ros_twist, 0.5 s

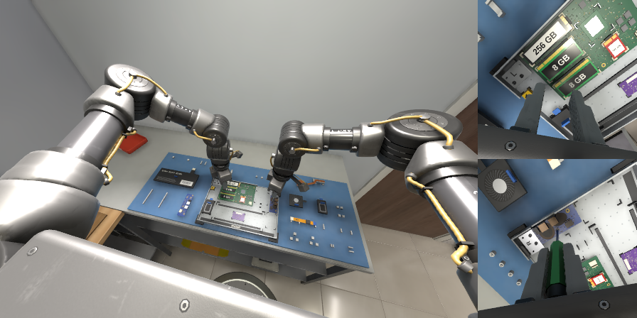R 488 -46 118, 0 0 -100, -95 30 0, 16. L 493 180 99, 0 0 -100, -81 -59 0, 30. Base. Head 14 48. Camera 127 19 694, 65 16 -74, 24 -97 0

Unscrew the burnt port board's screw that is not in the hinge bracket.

right_twist: {linear: {x: 0.001, y: 0.000, z: -0.005}, angular: {x: 0.00, y: 0.00, z: -0.01}}
right_gripper: {position: 0.000}
left_twist: {linear: {x: 0.000, y: 0.000, z: 0.000}, angular: {x: 0.00, y: 0.00, z: 0.00}}
left_gripper: {position: 0.030}
cmd_vel: {linear: {x: 0.000, y: 0.000}, angular: {z: 0.000}}
head: {pan: 0.00, tilt: 0.00}
